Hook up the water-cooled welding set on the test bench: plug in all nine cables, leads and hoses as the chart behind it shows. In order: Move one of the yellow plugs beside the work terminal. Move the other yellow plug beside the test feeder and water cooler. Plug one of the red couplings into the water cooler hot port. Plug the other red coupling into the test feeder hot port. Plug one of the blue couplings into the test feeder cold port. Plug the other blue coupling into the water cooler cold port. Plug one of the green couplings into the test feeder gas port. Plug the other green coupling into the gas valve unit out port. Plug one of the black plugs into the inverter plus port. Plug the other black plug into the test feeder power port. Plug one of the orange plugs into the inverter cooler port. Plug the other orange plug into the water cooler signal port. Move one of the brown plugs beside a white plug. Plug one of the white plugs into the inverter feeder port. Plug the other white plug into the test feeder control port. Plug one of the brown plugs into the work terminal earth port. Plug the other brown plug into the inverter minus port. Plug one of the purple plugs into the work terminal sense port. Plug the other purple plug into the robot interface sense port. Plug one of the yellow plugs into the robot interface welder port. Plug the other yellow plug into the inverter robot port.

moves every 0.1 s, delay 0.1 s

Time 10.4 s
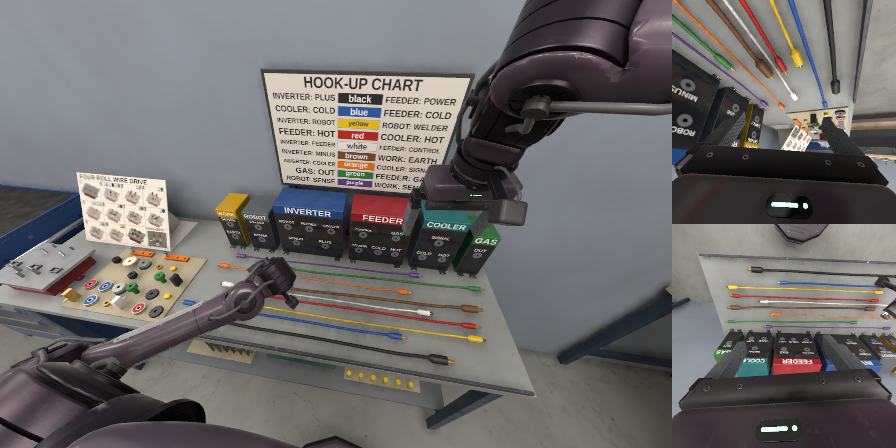C541 R544571328501597524400501502110e591503254 L437641350449573545436503423110e390599276

R500528532512494501500e515533521
R501528532513495501500e515536520
R502528531514497500500e515539518
R504529529514499500500e514541516
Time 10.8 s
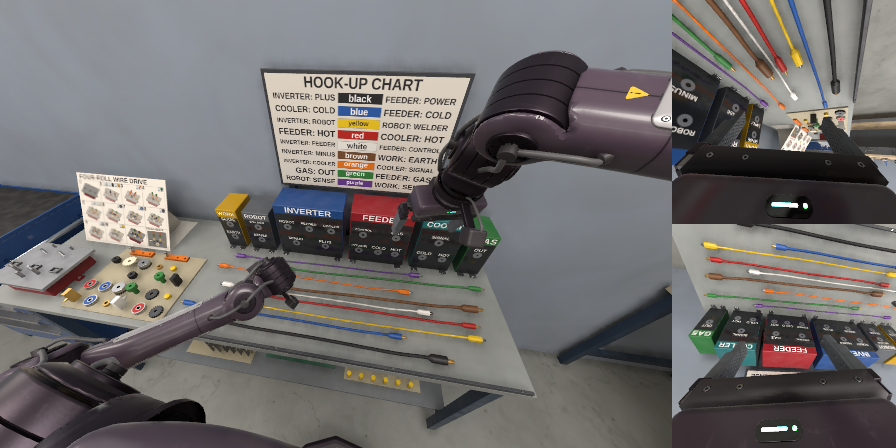C541 R544582342499592539400501495110e596514261 L437640350449573545436503423110e390599276

R507529527514501500500e514543513
R510529525514502499500e513545510
R514530521513504498500e511547507
R519530517512507497500e510547503
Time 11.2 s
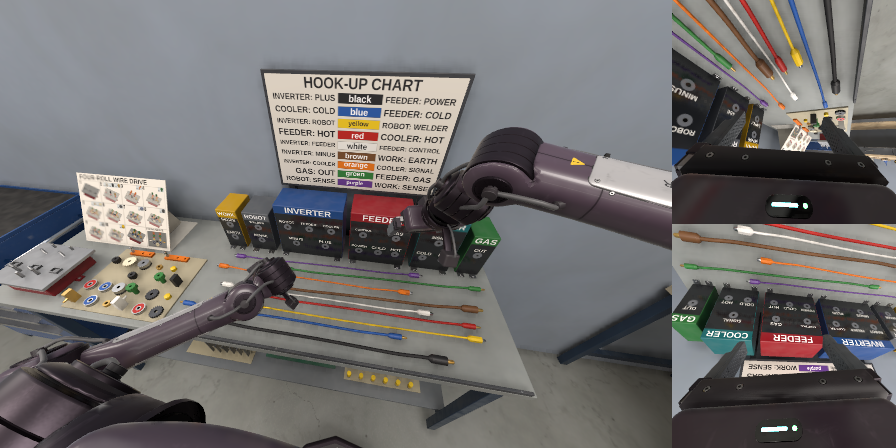C541 R547596355500582557400503495110e602533266 L437641350449573545436503423110e390599276

R523530513512509496500e509547500
R525530508511510495500e508547497
R524528504510511495500e506547494
R522525501510511496500e505546490
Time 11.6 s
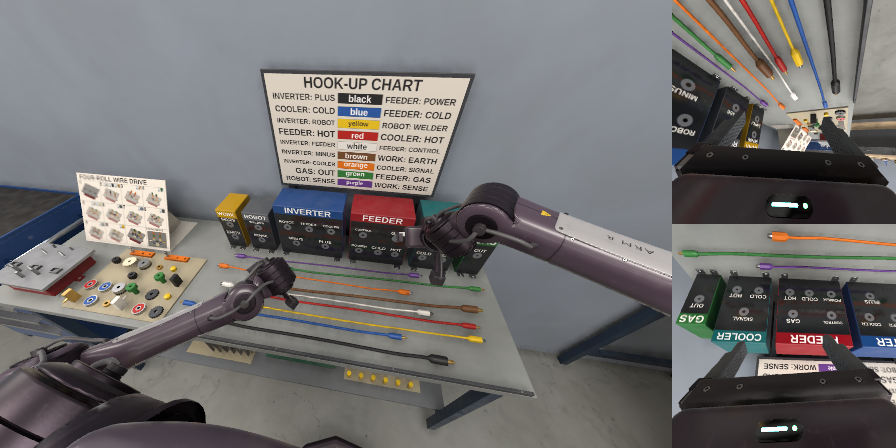C541 R558611361515569570401510511110e607559265 L437641350449573545436503423110e390599276

R520521498510512498500e503543487
R518516496510514500500e501540486
R515510495510515502500e499537485
R516507493509516503500e498535484
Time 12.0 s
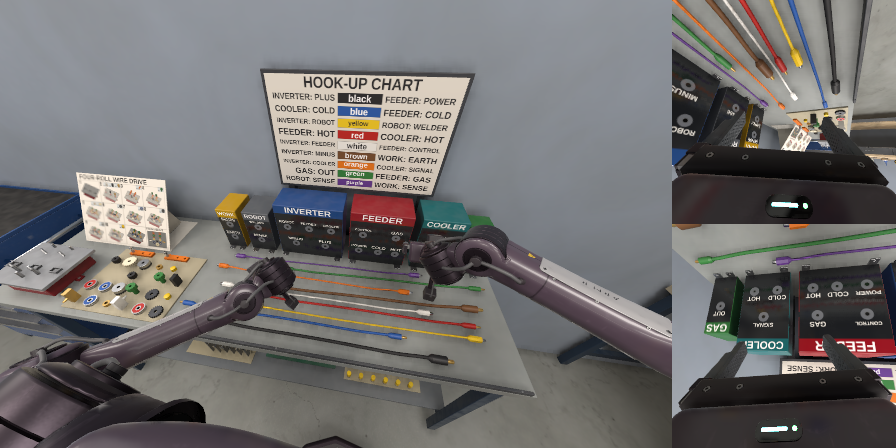C541 R565619361529560575405510529110e608573261 L437640350449573545436503423110e389599276

R519505491508518505500e498531483
R521505487507519506500e497528482
R524507482505520506500e497525482
R526509478502520506500e496523482
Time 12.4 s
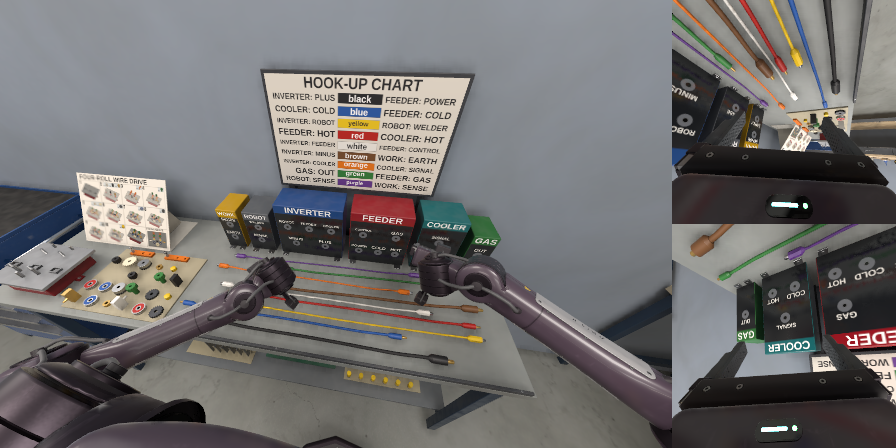C541 R575623357548554569419497558110e606591250 L437640350449573545436503423110e390599276

R528511475500520506500e496520482
R527513472499520505500e495517482
R525515469498519505500e496516483
R523515468496518505500e496515483
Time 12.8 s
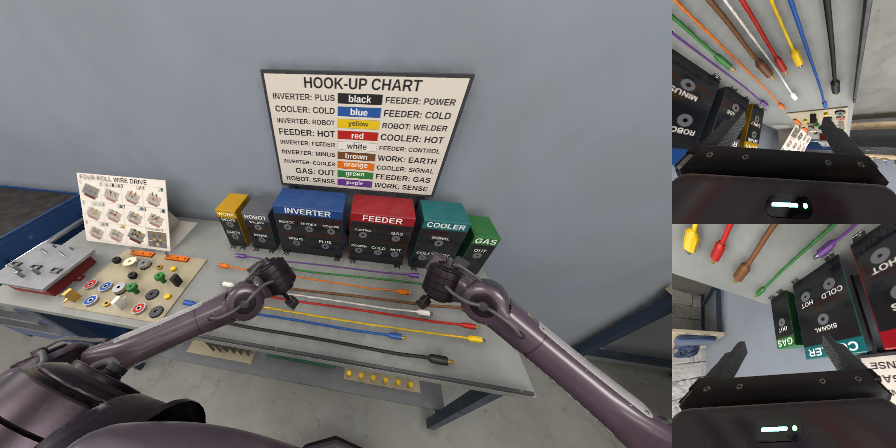C541 R585628347560558554438492578110e605598244 L437641350449573545436503423110e390599276

R521515468495517505500e496512485
R517515470496515505500
R514513472496513504500
R511511475496511503500
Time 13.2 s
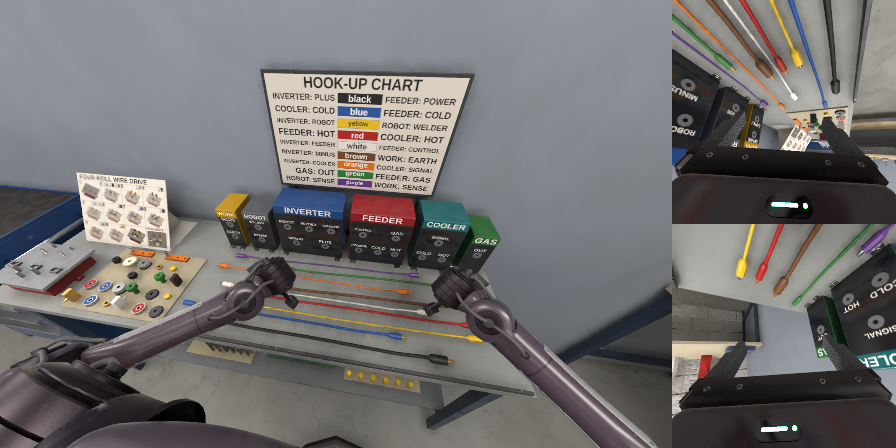C541 R594635333566567534461493592110e603604236 L437640350449573545436503423110e390599276

R509509479496509503500
R507507483497507503500e498504494
R504505487498505502500
R502503492499503501500
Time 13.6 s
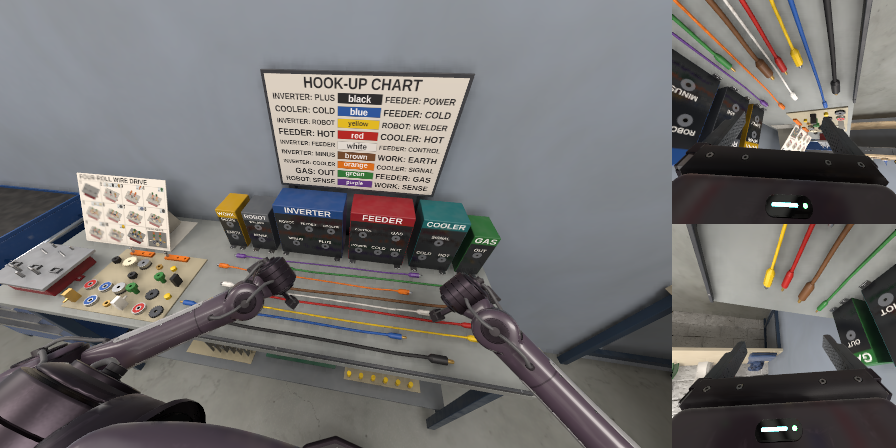C541 R598639324567572520475496597110e602607231 L437640350449573545436503423110e390599276

R501501496
hold
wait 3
R500499498
hold
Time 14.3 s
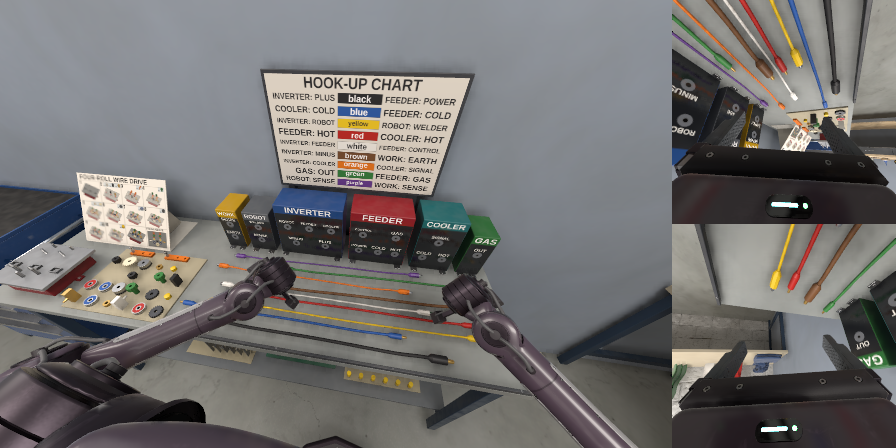C541 R599640322566573518477497597110e601607231 L437640350449573545436503423110e390599276

hold
hold
R501509498500503500460 L499509499500496499460
R502520499500506500460 L498519499501491499460
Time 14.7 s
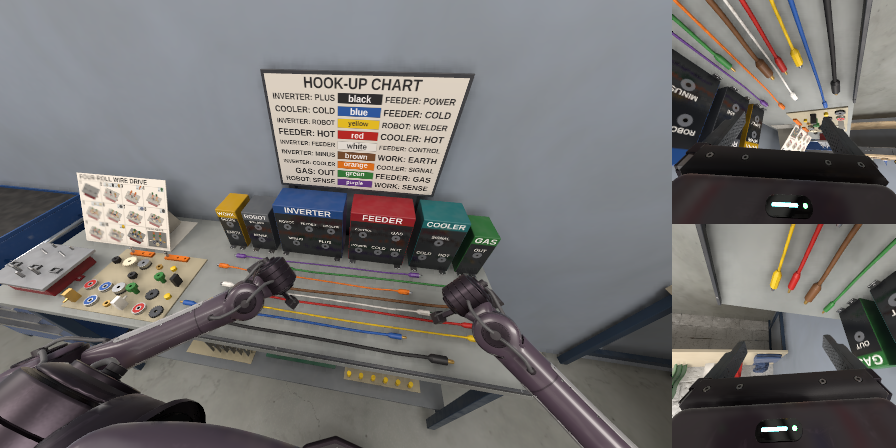C541 R599641322567573517478497597110e602607231 L437641350449573545437503423110e390599276

R502528500500508500460 L498528499501488500460
R502533500500510500500 L497533499501486500500
R502535499500511500460 L497535499501485499460
R502534499501511500460 L497534498501485499460
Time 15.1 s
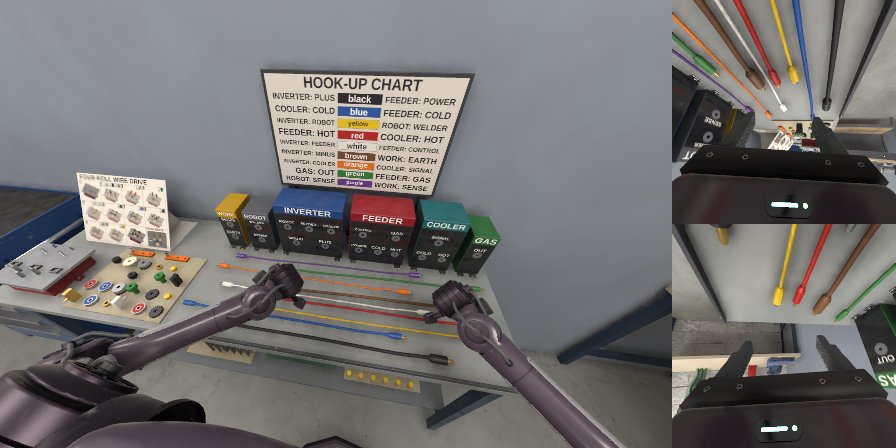C541 R600656322569572506494498600077e598609235 L435657350440573533456505410067e396604280

R501529499501509500460 L498528498500488500464
R501522498500507500461 L498521498500491500500
R501511498 L499511498501495499500
R500503499
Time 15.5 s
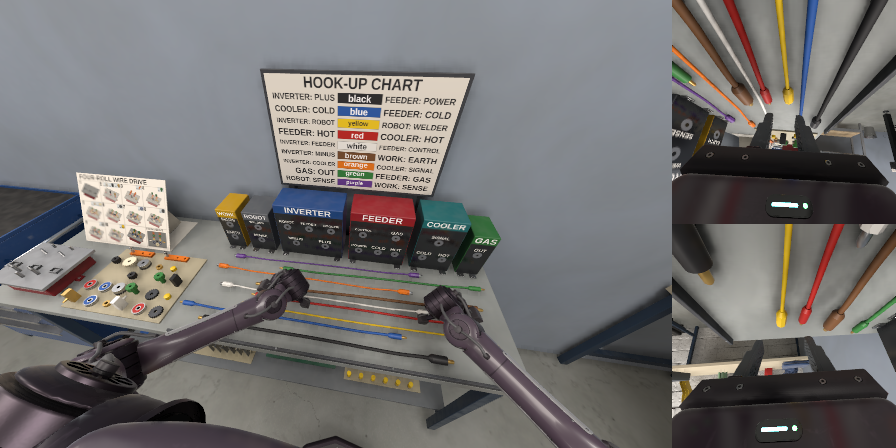C541 R600666322569572498505497600045e594611239 L435666350436573524470505405031e401608281

L500499498500500500500
hold
hold
hold
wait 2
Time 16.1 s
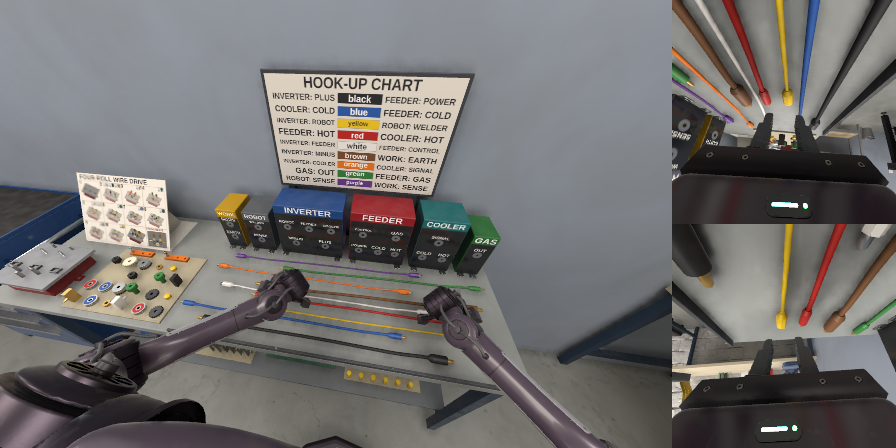C541 R600667322569572499505497600031e594611239 L435666350436573524470505405031e401608281

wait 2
R501499499500501500495 L497504499499496500492
R502501499500502500500 L493510500497492499500
R507510499499507502500 L492512500496491499500
R511520498498512503500 L492513500497492500500
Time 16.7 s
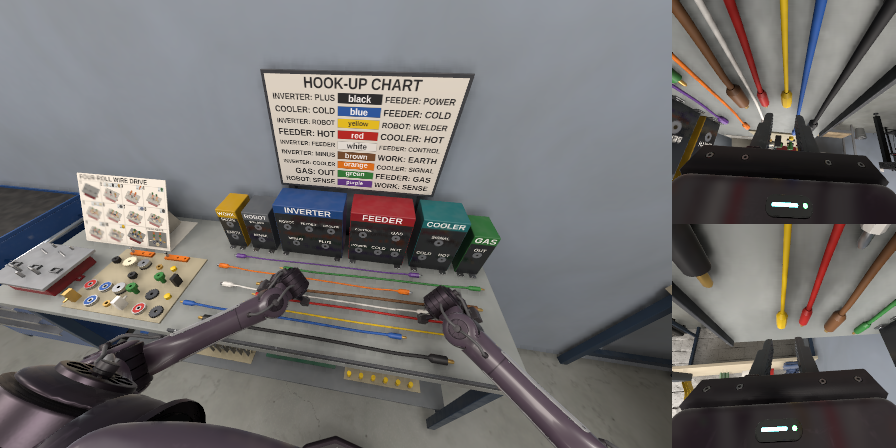C541 R601667322569572498506497600031e594611239 L433669351435574519476503403031e403610281

R510523497499509502500 L493515501499495500500
R507520498 L494517500
R504515498 L496515498
R501510498 L499510498
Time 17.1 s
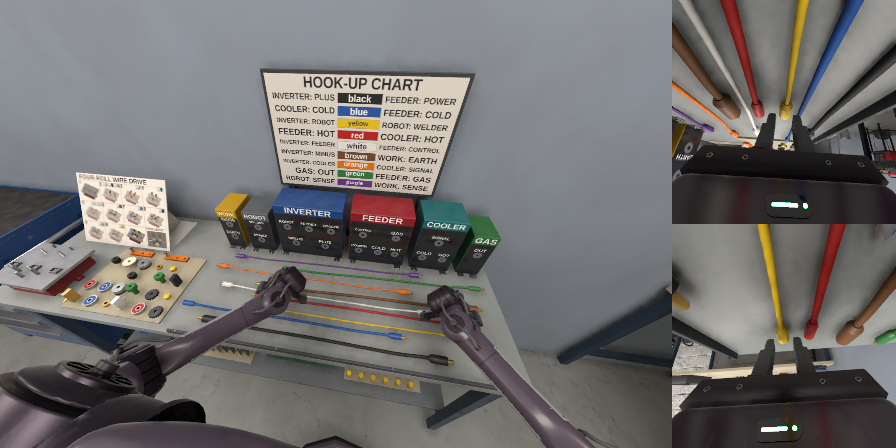C541 R605677321566574488518500598026e588613242 L429677351434574511483500401023e407613279

R500505498 L500505499
R500501499
hold
R499499500500500500474 L500500499500500500477
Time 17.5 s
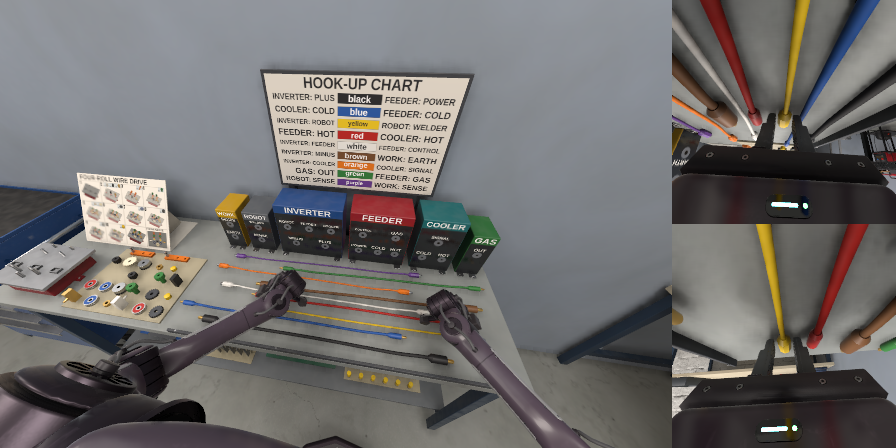C541 R605679321566574488518499598026e587614242 L429679351434574512483500401023e408613280

hold
hold
hold
hold
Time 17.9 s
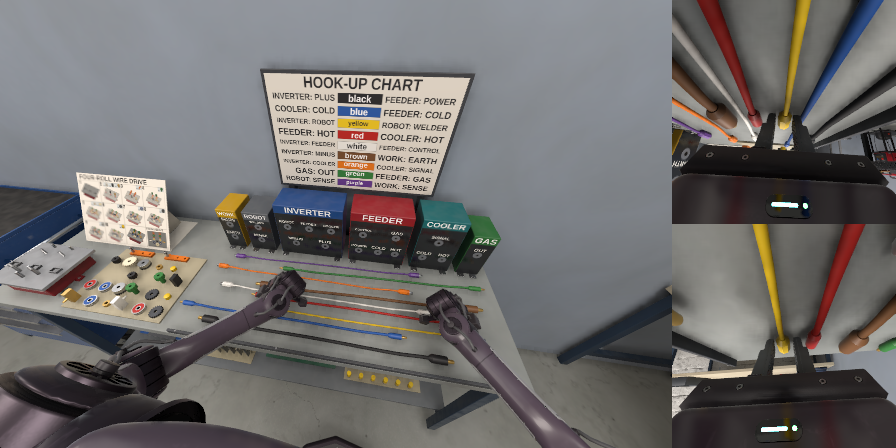C541 R605679321566574488518500598026e587614242 L429679351434574511483500401019e408613280

hold
hold
hold
R498485498501496501500 L503485497502503498500
R495470498502493502500 L505470496505507496500
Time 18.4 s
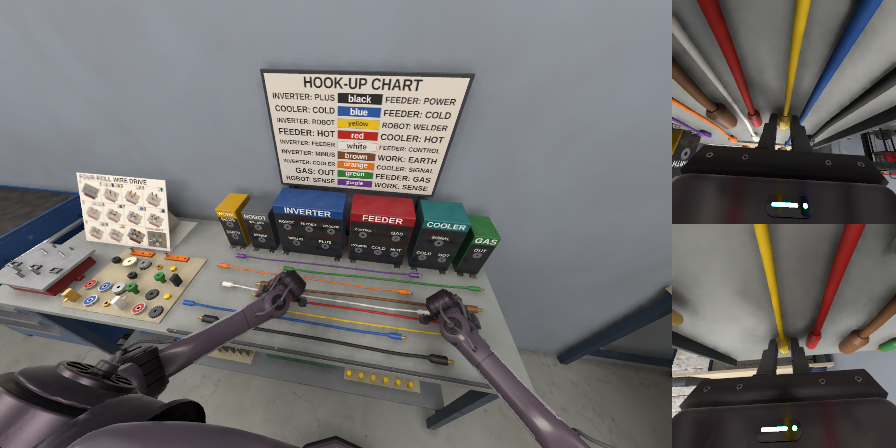C541 R605678321566574489517500599018e587613242 L430678351434575512483501402018e408613280

R492459496504491502500 L507459494507510494500
R490453496504489502500 L509453492507512493500
R489450496504489502500 L510450493508512493500
R490450498504490501500 L509450496508511494500
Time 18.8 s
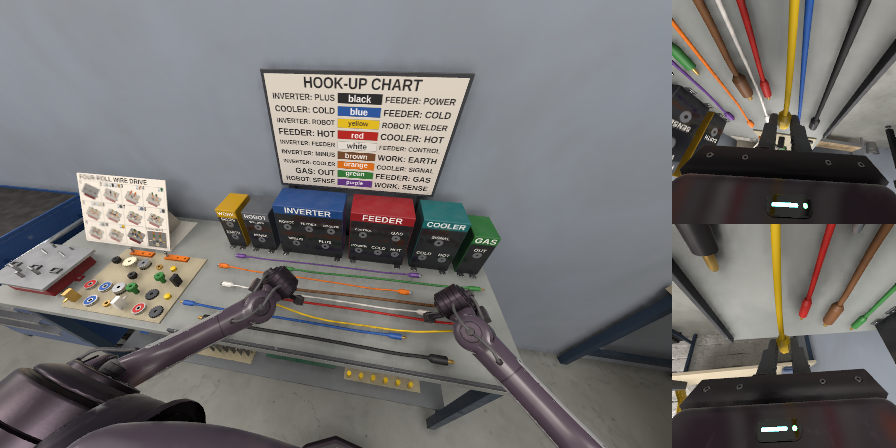C541 R601659321564577504502494600018e595611234 L433659349446578530467513406018e397608275

R494452501505491500500 L507451505508509496500
R498454504506494499500 L506453514508506498500
R502456507507497497500 L504456523507502501500
R504458509508499496500 L503458530507500504500
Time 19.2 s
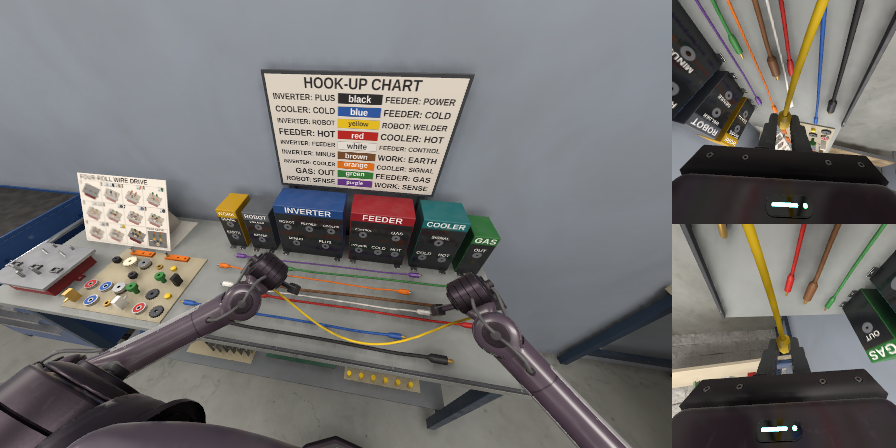C541 R599636323564574519489484598018e602607231 L436636355454576546457527414018e391601275

R505459510509500496500 L502458533508499504500
R506459509509500495500 L501458532508499504500
R505459508509500495500 L501459531507499504500
R505459508509500495500 L502458531508499504500
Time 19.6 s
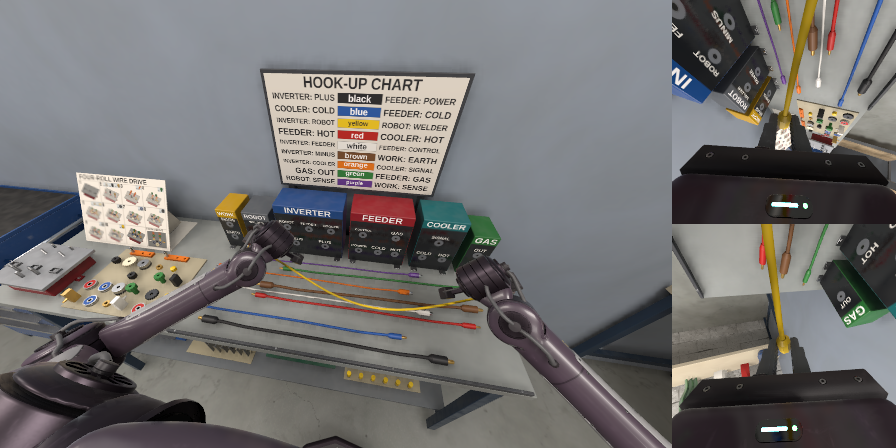C541 R601617327569566529487472595018e606601233 L437617369448567554457534416018e395598287

R505458509509500495500 L502458532508499504500
R506459509509500496500 L501459532507499504500
R505465508507499496500 L502464527506499504500
R504472505506499497500 L502471520506500503500
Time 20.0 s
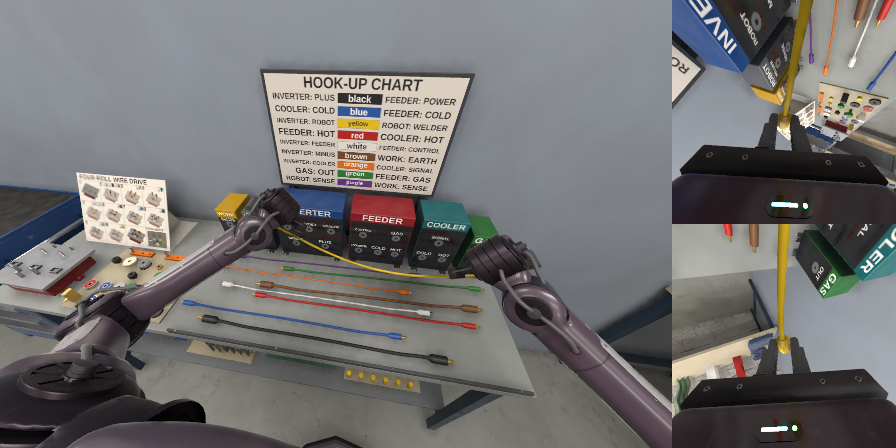C541 R603600331573557537485461591018e610595237 L438600383443557559456540419018e400593298

R502484502504500498500 L500483510
R500494499 L499494502
hold
hold
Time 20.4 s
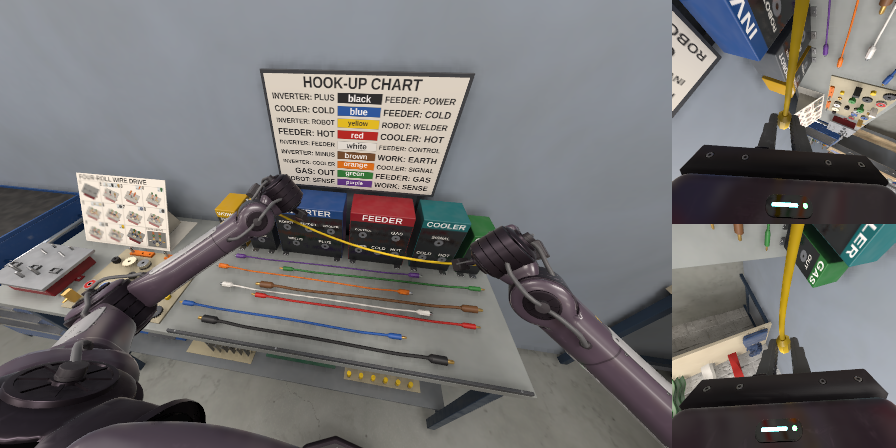C541 R604596332574554539484458589018e610593238 L438596386443555561455542421018e401592300

hold
hold
B502507503
L500499498 B505519509
B508531515
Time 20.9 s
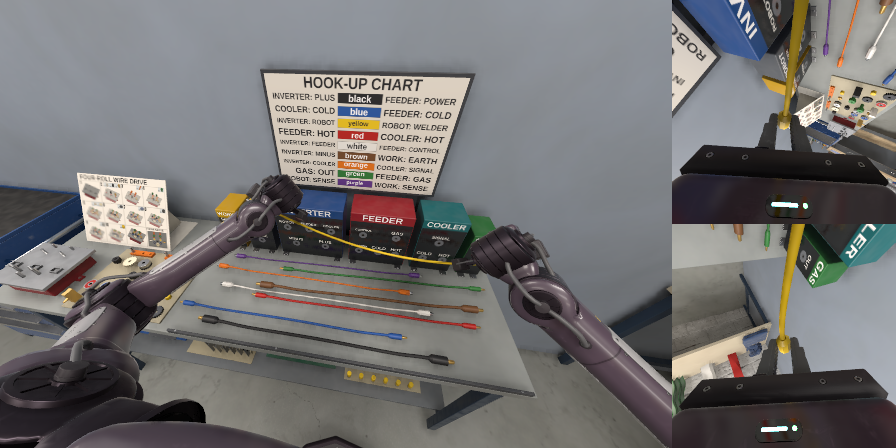C541 R604596332574555539484458589018e609593239 L438596387443555561455542421018e399592301

B510541520
B511549524
B512553526
B512552525
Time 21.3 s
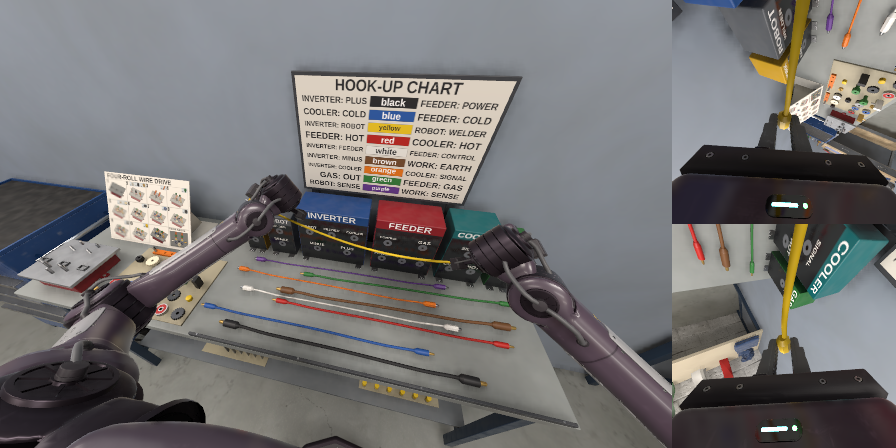C541 R603596332574555539484458589018e607593241 L438597387443555561456542421018e397592300

B511547523
B509540520
B507530515
B504518509
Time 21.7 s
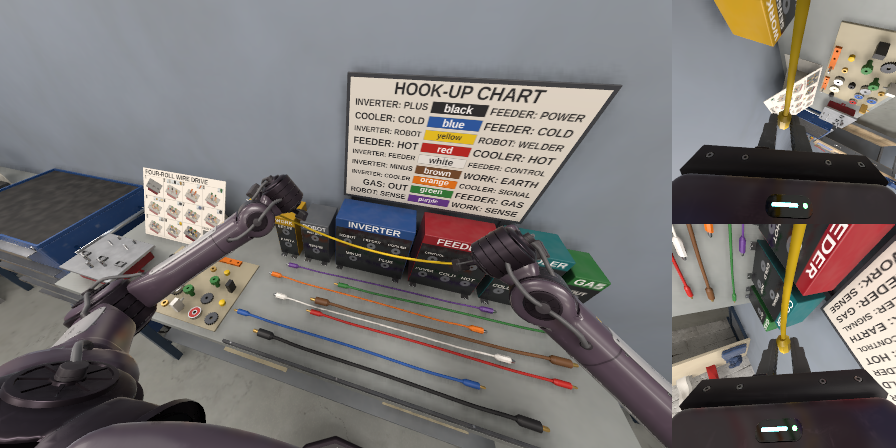C541 R604596332574554539484458590018e612593237 L439597386443555561455542421018e402592299

hold
hold
B500500500
hold
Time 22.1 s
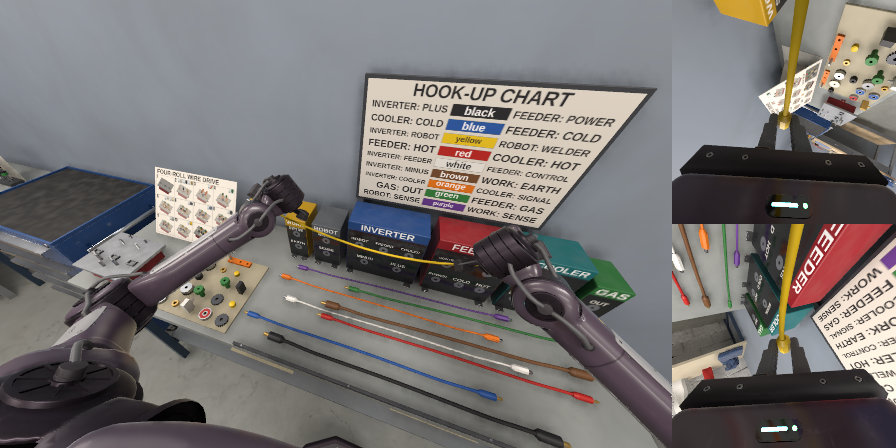C541 R605596331574554539484458589018e612593237 L439596386443555561455542421018e402592300

hold
hold
hold
hold
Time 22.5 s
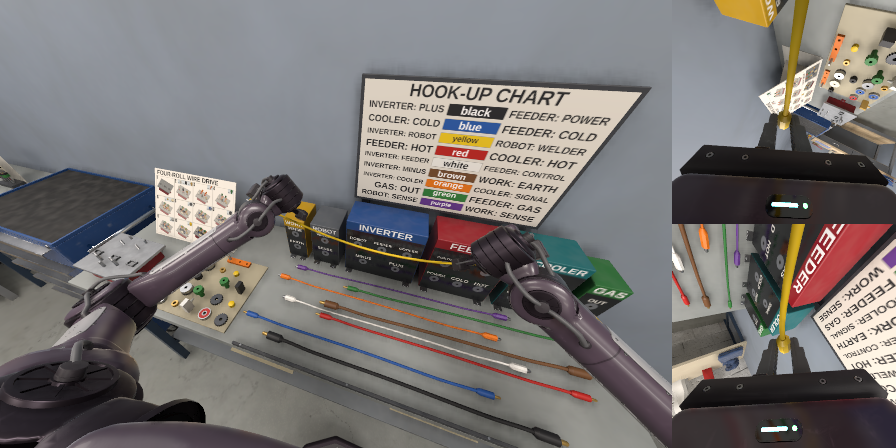C541 R604596332574555539484458589018e611593238 L438596386443555561455542421018e401592300

hold
R510497508500503503500 L509496509499500498500
R518494521499507506500 L516494522497499495500
R524494532499510509500 L523493532495498493500
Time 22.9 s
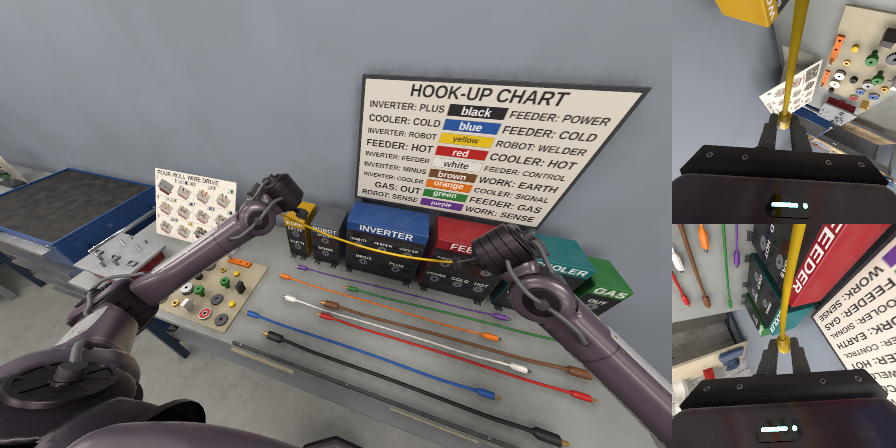C541 R607595336574557536488458590018e608595244 L441595390444557560457542420018e407593305

R528493537499511510500 L527493538495499492500
R530491537499512510500 L529491538495499492500
R529490534500512510500 L528489535495499492500
R525493530500511510500 L525491531496499492500
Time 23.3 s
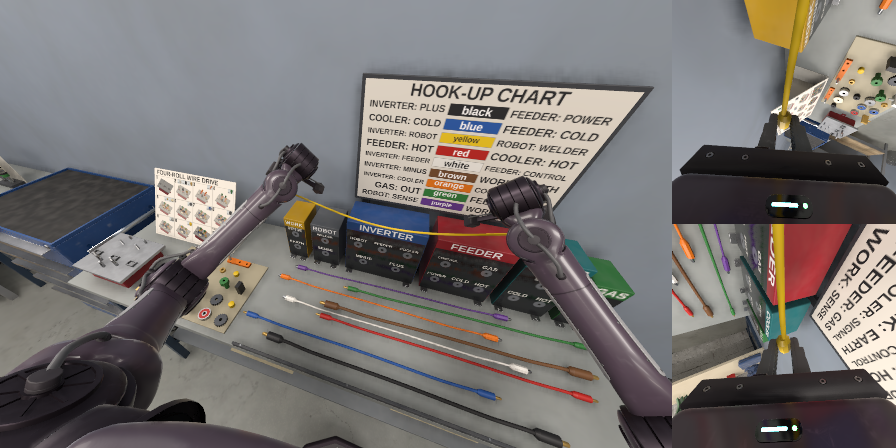C541 R618593349570568523509460591018e600593255 L451593404449567553463539416018e422592313

R521497526500510509500 L521496527496499492500
R514503516498507504500 L514507517496500495500
R507508507496503500500 L507517508495500498500
R502512501495501499500 L502521501495499499500
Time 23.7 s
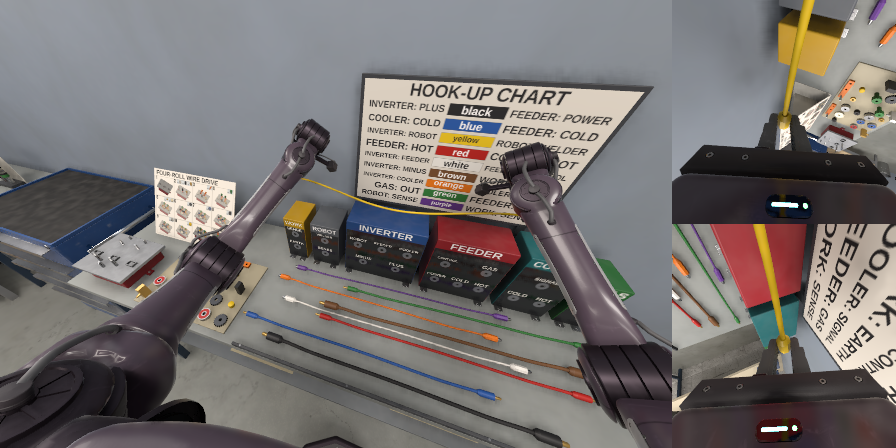C541 R627593361564576511527464589018e592584269 L460593416455576547468536412018e438585320

R500513498496501499500 L500522498496499499500
R499515497496501499500 L499524497496500500500
R499516497495501499500 L499523497496500500500
R500516498495501500500 L500523497495500500500
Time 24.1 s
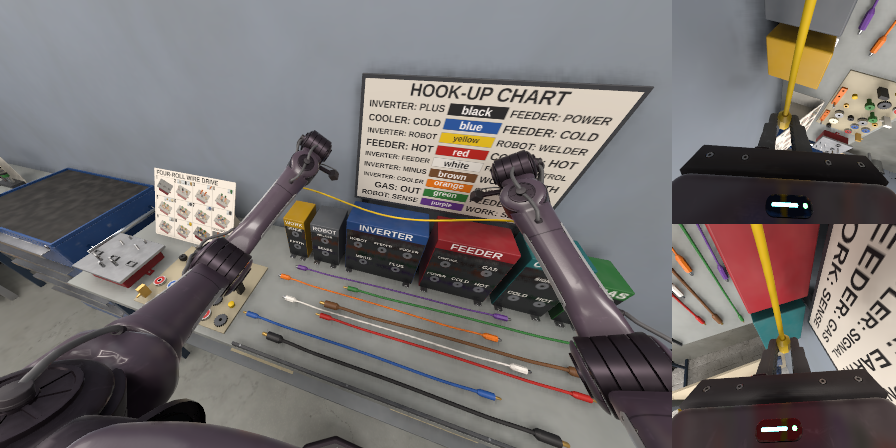C541 R628600361565576504528471592018e590583272 L461604417455580540469528409018e442587319

R500515498496501500500 L500523497495499499500
R499515497496501499500 L500523497495499499500
R499515497495501499500 L500522497496500500500
R499515497495501499500 L500522497496500500500
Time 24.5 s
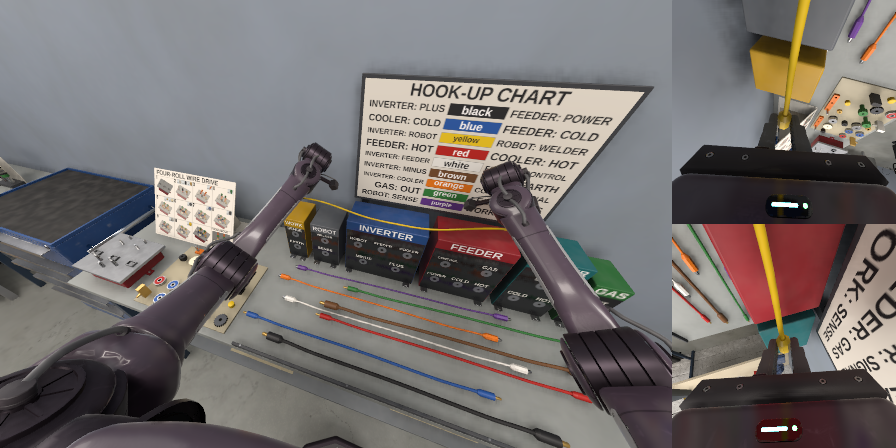C541 R628606361566575498530477593018e589583272 L461614416456583534471522407018e444588319

R498514497496501499500 L499522497495499499500
R498514497496501500500 L500522497496499499500
R499513497496501500500 L500520497496500500500
R500508497 L500512497
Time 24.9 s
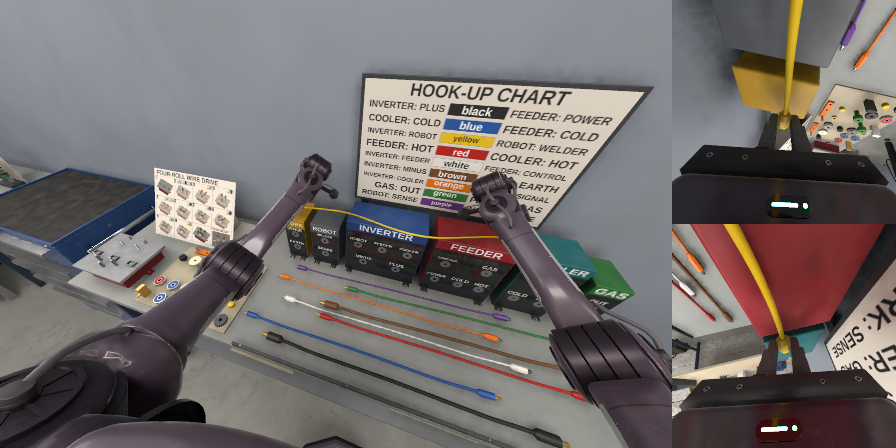C541 R627614361566574491531484594018e586582275 L461624416456585528472516405018e447589318

hold
R500499497500500500500
hold
hold
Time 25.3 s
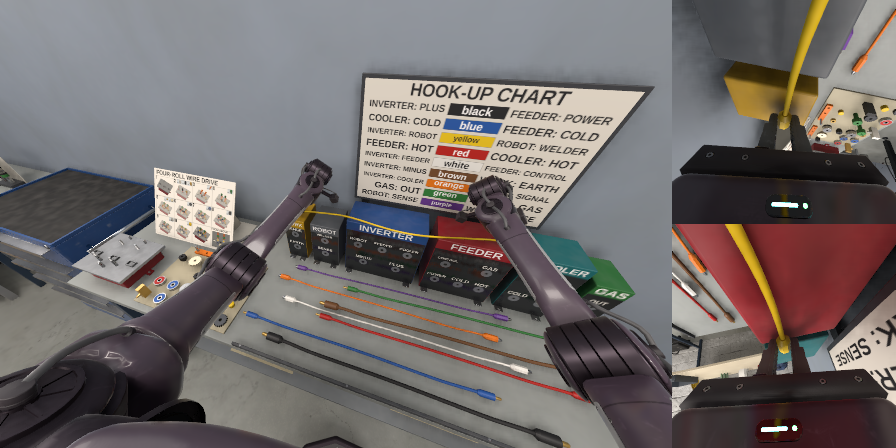C541 R627616361567574489531486594018e584582275 L461628416455586526471514405018e448589318

hold
hold
R499499497 L499498497
hold
R499499496
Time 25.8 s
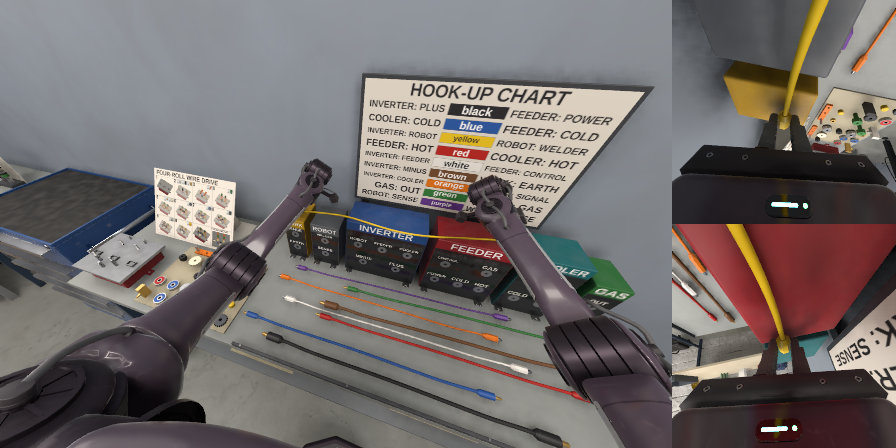C541 R627616361567574489531486594018e584582275 L461628416455586526471514405018e448589318

hold
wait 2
R499498498500500500513 L500499497500500500513
hold
hold
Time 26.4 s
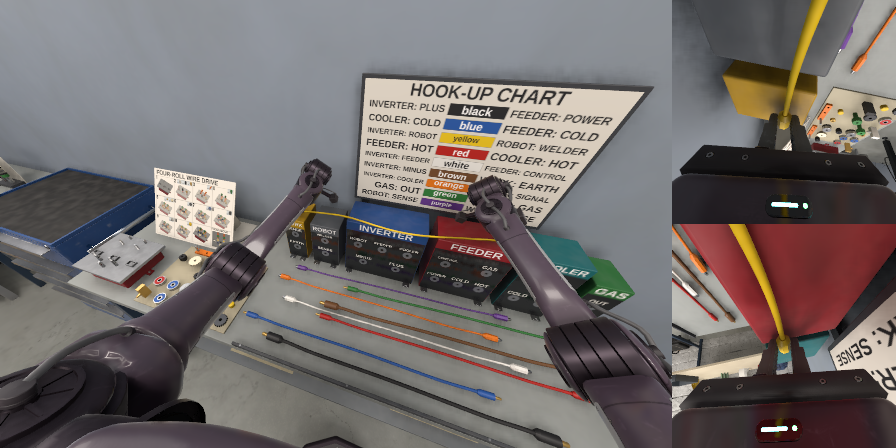C541 R627616360567574489531486594018e585582275 L461628416455586526471514405018e448589318

hold
hold
hold
hold
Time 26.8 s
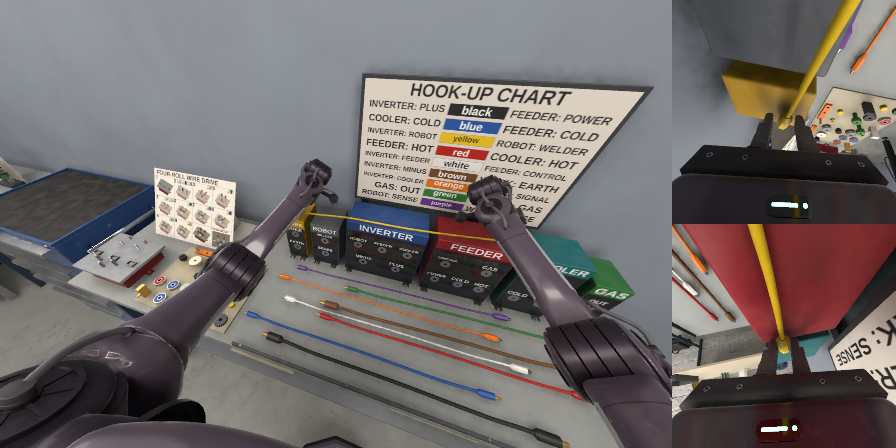C541 R627616361567574489531486594018e585582275 L461628416455586526471514405031e448589318

R500499498
hold
hold
R499494497502499499500 L499493496502501501500
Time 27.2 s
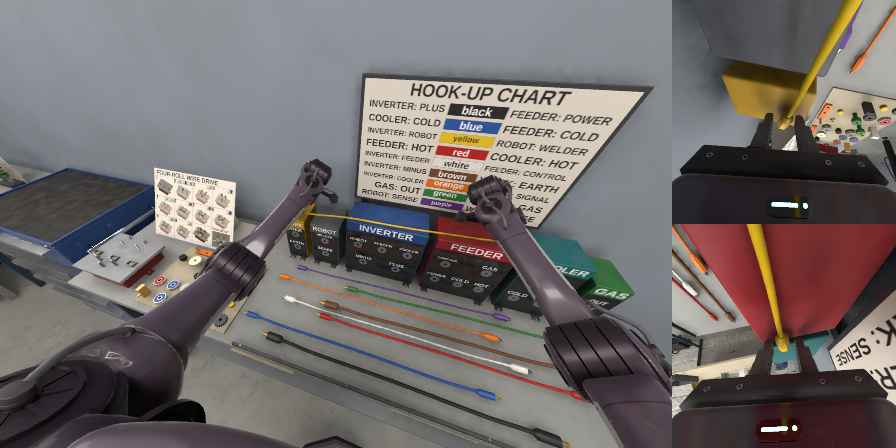C541 R627616361567574489531486594031e584582275 L461628416455586526471514405031e448589318

R498483496505496498500 L499483492504503503500
R497476492508493498500 L499475486506505505500
R495474485509490497500 L498471479508508506500
R492480477507487497500 L497473471508510506500
